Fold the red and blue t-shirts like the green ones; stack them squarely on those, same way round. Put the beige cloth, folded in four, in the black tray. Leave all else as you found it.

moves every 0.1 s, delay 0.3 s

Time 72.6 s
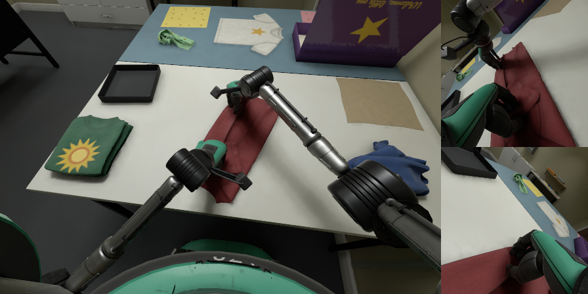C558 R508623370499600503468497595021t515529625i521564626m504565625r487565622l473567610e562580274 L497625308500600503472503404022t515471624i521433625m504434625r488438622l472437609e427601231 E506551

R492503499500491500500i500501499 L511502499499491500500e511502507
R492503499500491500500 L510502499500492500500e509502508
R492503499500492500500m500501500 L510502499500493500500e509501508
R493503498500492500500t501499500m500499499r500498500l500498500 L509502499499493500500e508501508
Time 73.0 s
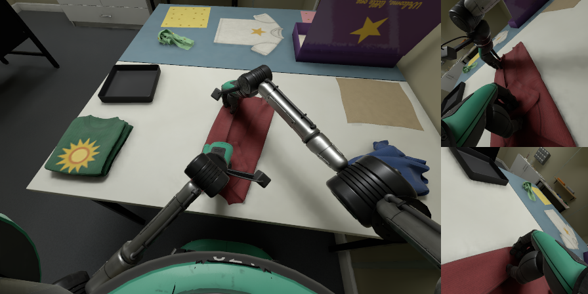C558 R504623370499600503455497589021t515529624i521565625m504564626r487565622l473567610e561579275 L501625308500600503486503401022t515471624i521434625m504434625r488438622l472437609e433602231 E506551

R493502498500493500500t500504500i500498500m500498499r500494500l500494500 L509501499499493500500e507500509
R494503498499493500500t501509498i500496499m500496499 L508502500500494500500e506500509
R496500499499495500500t501515496i500493498m500496499 L506497500500496500500e503500512
R498495499500497500500t501511497i500495499m500497499r500498500l500498500 L503488500e499499518
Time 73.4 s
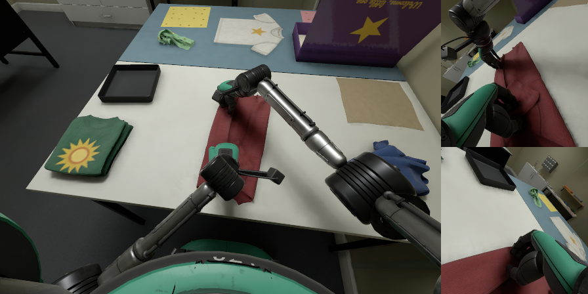C558 R501623369498600503446496584020t515529623i521565625m504563625r487563622l472565610e560578276 L505624307500600503496503400022t515471624i521434625m504434625r488438622l472437609e437603234 E506551

R499489500t500504499i500498500 L501481501e498499519
R500484500t500497502i500501501m500499501r500498500l500498500 L500477501e502498514
R501483500t499494502i500502501m500500501 L497479501500502500500t500505500i500497500m500496500r500491500l500491500e501499509
R500484500t499489503i500506501m500506501r500507500l500507500 L492482503500506500500
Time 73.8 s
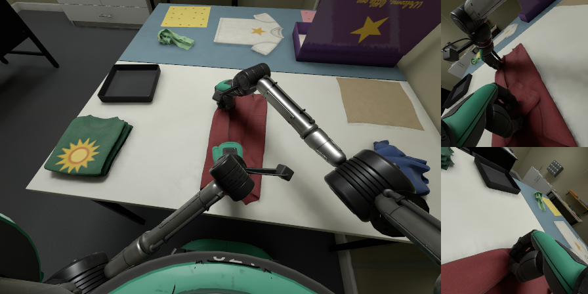C558 R500622368498600503442497582003t516541621i521559623m504559624r487559622l472561610e560577276 L506621307500600504500504400023t515471624i521433625m504434625r488438622l472437609e437603238 E506551

R501487500i500505501l500507500 L483486508500509500500
R502488500500501500500 L474486514500510500500
R506489499500502500500 L465486519500510500500
R510490499500503500500e510498500 L459487523500511500500
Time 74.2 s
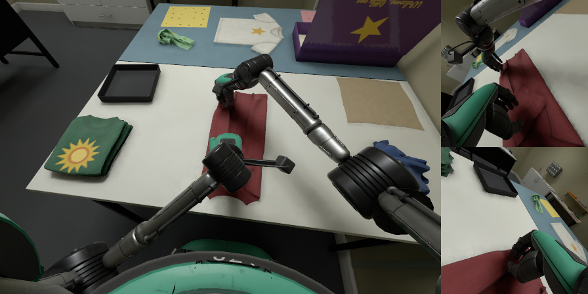C558 R500616369498600503442497582014t515533623i521563625m504562625r487561622l472563610e561576277 L504614308500600504495504400030t515475624i521430625m504431625r488430622l472429609e436602242 E506551

R515490498 L456489527500511500500
R520490498500502500500 L457490531500512500500
R524491498500503500500 L464492532500512500500
R526492498 L476495532501512500500
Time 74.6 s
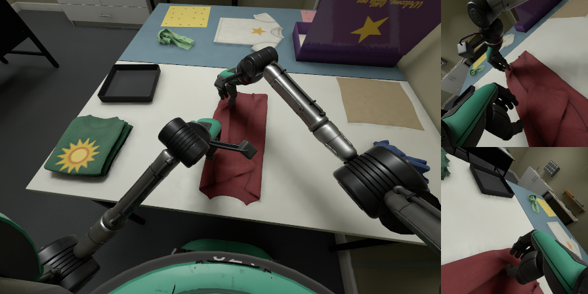C558 R504611368498600503445496583020t515529624i521565625m504565625r487565622l472567610e565575277 L488608317501600503478503403031t515476624i521430625m504430625r488429622l472428609e422599245 E506551

R528493497499502500500e514504492 L488497532501511500500
R530493497500503501500 L498499532500510500500
R531495497500503500500 L503499533500509500500
R530495498500503500500 L505499534500508500500
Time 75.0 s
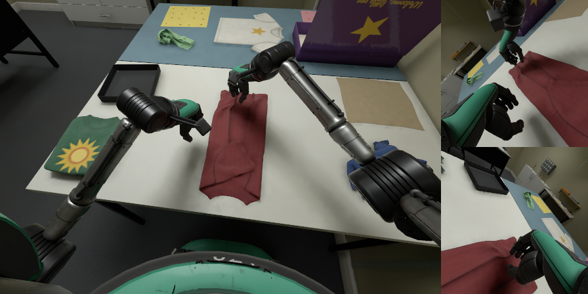C558 R514608367498600503448496585021t515529624i521565625m504565625r487565622l472567610e571576274 L477606330501600503462504408031t515476624i521430625m504430625r488429622l472428609e414594251 E506551

R527497498 L506499536501508500500
R524498498500502500500 L507500538501508500500
R522499499500502500500 L508500538501508500500
R520499502 L508500538500507500500
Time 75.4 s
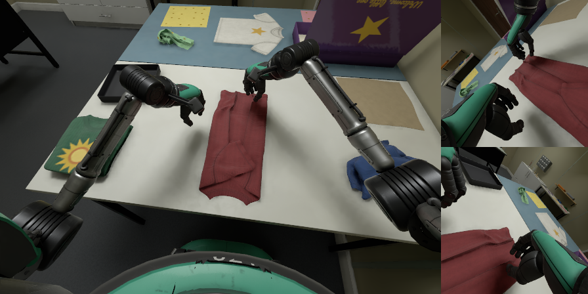C558 R525606366498600504451496587021t515529624i521565625m504565625r487565622l472567610e576577271 L478605342501600503452503412031t515476624i521430625m504430625r488429622l472428609e416592259 E506551

R517500504 L509500537500507500500
R516500507 L510500537501507500500
R515500509 L510500535501506500500
R513499510 L510499533501505500500
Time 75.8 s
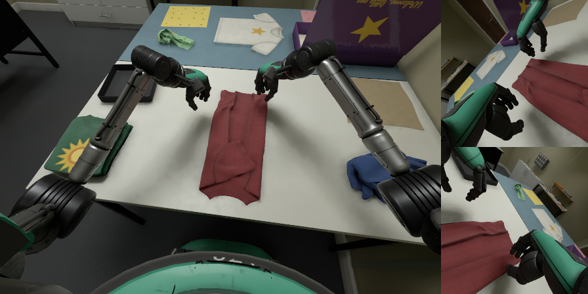C558 R533606366498600504453496588021t515529624i521565625m504565625r487565622l472567610e581577269 L481606358501600502443503418031t515476624i521430625m504430625r488429622l472428609e421588271 E506551

R512499509 L509500529500505499500
R510500508 L509500526500504500500
R508500506 L507500519501503500500
L504499510
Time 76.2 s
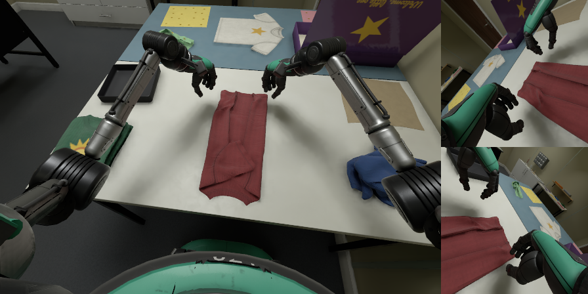C558 R540606370498600503453496588021t515529624i521565625m504565625r487565622l472567610e582575271 L486605373502600502435503424031t515476624i521430625m504430625r488429622l472428609e430580284 E506551

hold
hold
hold
R498502503t500496500i500503500m500503500r500503500l500504500 L505501502m500499500l500499500
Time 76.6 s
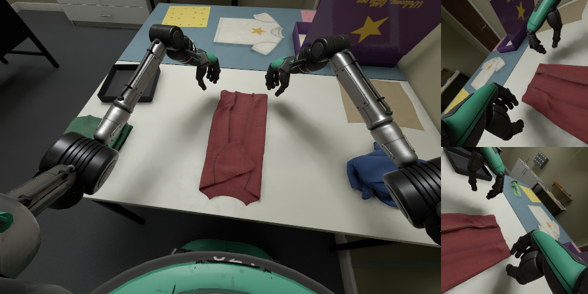C558 R542606372498600504453496588021t515529624i521565625m504565625r487565622l472567610e582574271 L488606379502600503433503426031t515476624i521430625m504430625r488429622l472428609e433577288 E506551

R496505507t500494500i500506500m500505500r500506500l500506500 L511503505
R494507510 L515505508
R494508510 L516507509
R493509511500500500500m500501500 L517509509e512490508
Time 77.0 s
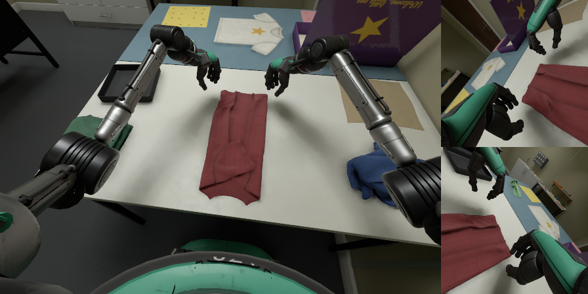C558 R541606373498600504453496588024t515527624i521566625m504567625r487567622l472569610e582574272 L489606379502600503433504426031t515476624i521430625m504430625r488429622l472427609e433577288 E506551

R493511511 L518510508500500500500e510488509
R493512510 L516511508e510490508
R494514508 L515514507
R494514507500500500500 L513515506
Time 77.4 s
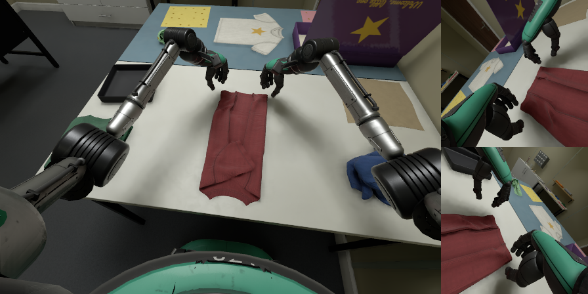C558 R538611378498600503453496588032t515524624i521571625m504570625r487571622l472572610e576572276 L496610383502600503433503426032t515476624i521430625m504430625r488429622l472427609e439573292 E506551

R496514505 L510515504500500500500
R496514503 L507515502
R498514501 L504515501
R498514500 L502516500
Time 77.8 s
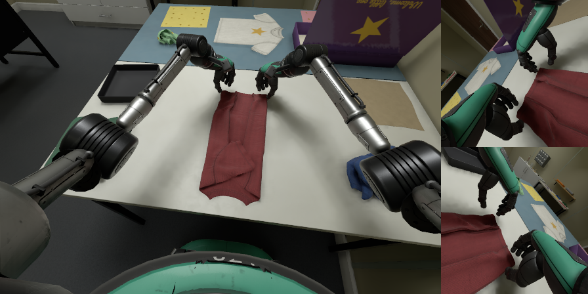C558 R536616381498600503453496588032t515523624i521571625m504570625r487571622l472572610e573572277 L501615385502600503433503426032t515476624i521430625m504430625r488429622l472427609e444571293 E506551

R499513499 L501516500
R499512499 L501514499
R500510499 L501512499
R500506500 L500507499
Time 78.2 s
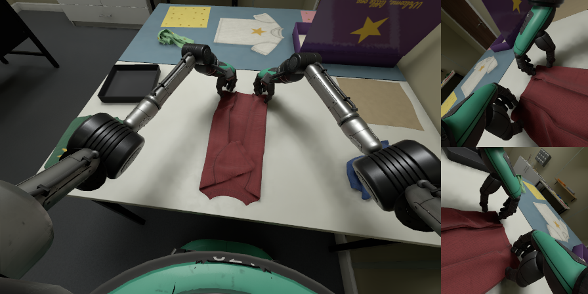C558 R535622381498600503453496588032t515523624i521571625m504570625r487571622l472572610e570572278 L503622386502600502433503426032t515476624i521430625m504430625r488429622l472427609e447571293 E506551

L500504500
Rm500501501 Lt501501500
Rt500499501 L500503501t501501501i500499500
Ri500500501 Lt501501501
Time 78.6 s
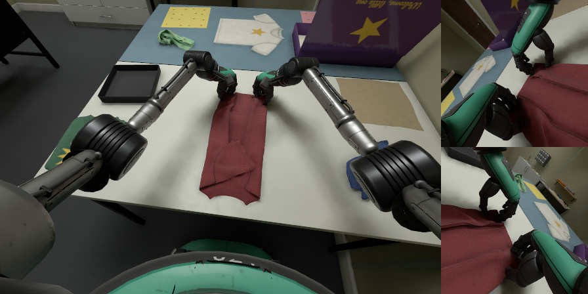C558 R535623382498600503453496588032t515524624i521570625m504570625r487571622l472572610e569572279 L503625386502600503433503426031t515476624i521430625m504430625r488429622l472427609e448572294 E506551

R500505499t500504500i500496500m500496500r500494500l500495500 L500503500t501497500i500504500m500504500r500506500l500505500
R500505498t500505500m500495500 L500503499t500495500
R499505497t500505500i500494500m500495500r500494500l500495500 L499503498m500504500r500506500l500505500
R499504497t501505500m500495500r500494500l500494500 L499503497i500504500m500504500r500506500l500505500
R500504497t501505500i500495500m500495500r500494500l500494500 L499503497t501496500i500504500m500504500r500506500l500506500
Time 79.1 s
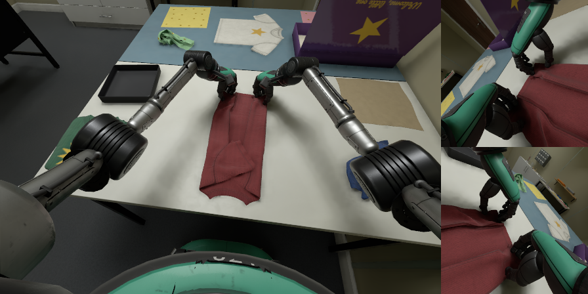C558 R535623382498600503453496588029t515524624i521568625m504568625r487568622l472570610e569572279 L503625386502600503433503426029t515476624i521432625m504431625r488432622l472429609e448571294 E506551

R500505497t501504500i500494500m500495500r500494499l501494500 L500503497t501496500i500504500m500504500r500506499l501506500
R500504496t501504500i500494500m500495500r500494499l501494500 L500503497t501496500i500505500m500504500r500506499l501506500
R500504496t501505500i500494500m500496500r500494500l500494500 L500503497t501496500i500505500m500504500r500506500l500506500
R500505497i500494500m500496500l500494500 L499503497t501496500i500505500m500504500l500506500
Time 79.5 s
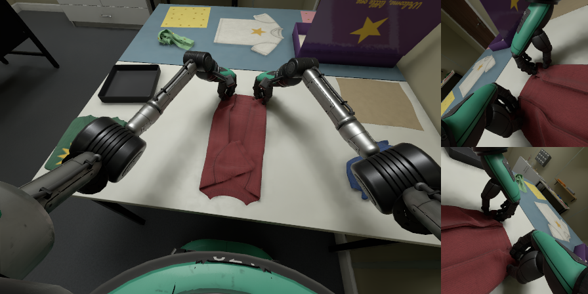C558 R535623381498600503453496588017t514530624i521563626m504562625r487561622l472563610e570573278 L503625385502600503433503426020t514471624i521436625m504436625r488440622l472436609e447573293 E506551

R500505497t501504500i500493499m500496500r500495500l500494499 L499503497t501496500i500505500m500505500r500505500l500506500
R500505497t500505500i500493499m500496500r500494500l500494499 L499503497t501496500i500506500m500505500r500506500l500506500
Rt500505500i500493499m500495500r500494500l500494500 Lt500496500i500506500m500505500r500506500l500506500
Rt501506500i500494499m500495500r500495500 Lt500495500i500507499m500505500
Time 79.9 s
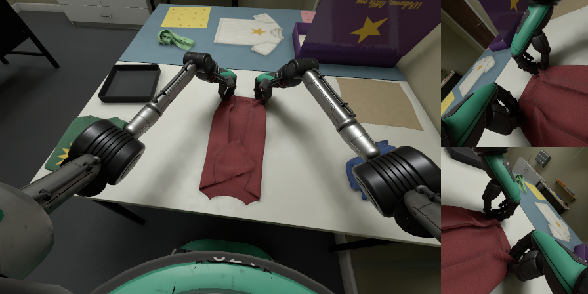C558 R534623379498600504453496588006t515535624i521556626m504556625r487554622l472554610e571574276 L503625384502600503433504426010t515466624i521441626m504441625r488447622l472445610e446574292 E506551

Ri500493498m500495500 L499504500t500495500i500508499m500506500
Rt501502499i500497499 Lt500494500i500507499m500506500
Rt502516495i499490497m501495498 Lt500493499i500506498m500507499
R501503498t503528489i498484494m501493496 L499501499t501491497m500504498l500501500
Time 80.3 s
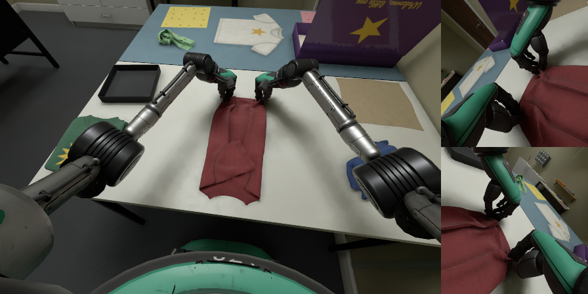C558 R534623379498600504453495588002t514536626i521553626m504553626r487548622l472549610e571574276 L504625383502600503433504426002t515463625i521447626m504446626r488452622l472450610e446574292 E506551

R501499496t505536483i497480491m501490494 L498497497500500500500t502478492i499511496m501507496
R501493494500500500500 L497492495t504466486i498517493m501509495
R500488492501500501500m501490495 L497486494501500499500t504463483i497518492m501510495
R500483491502500501500t504536483i496481491 L498482492
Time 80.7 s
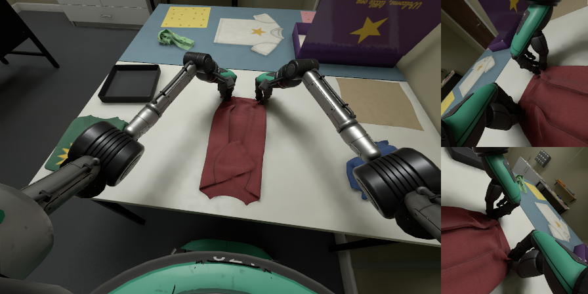C558 R534623379498600504453496588001t515537625i522552626m504553626r487547622l472548610e571574276 L503624383502600503433503426000t515464626i521450625m503449626r488452622l472451610e446574291 E506551

R499482489502500501500 L497482489502500499500i498519491e484505495
R499482488502500501500i496480491m500489494 L497482488502500498500e481505495
R499484486502500501500 L496483486m502510495
R499485486 L497484486501500498500
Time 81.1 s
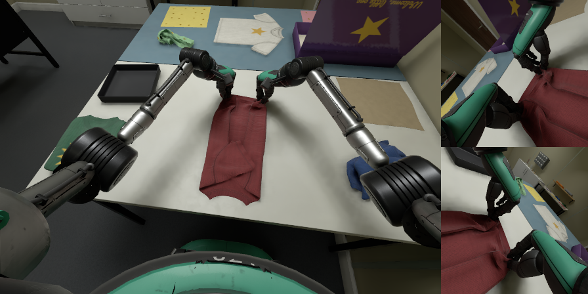C558 R534618375497600505453494588000t515537625i522552626m505553626r487547622l472548610e574576273 L502619380503600504433505426000t515460625i522450625m503450626r488452622l472451610e442577289 E506551

R499485486501500501500 L497485486
R499488487501500501500 L497489486501500499500
R499490488501500501500 L498490488501500499500
R499494491 L499494491
